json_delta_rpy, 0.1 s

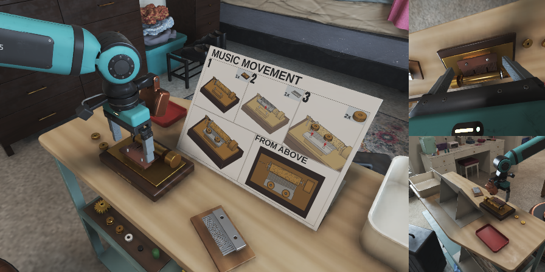R 659 -136 855, 0 0 -100, -16 99 0, 110. Camera 443 -643 1304, 52 59 -62, 75 -66 1

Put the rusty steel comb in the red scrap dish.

{"arm": {"position": {"x": 0.1, "y": 0.3, "z": -5.9}}}
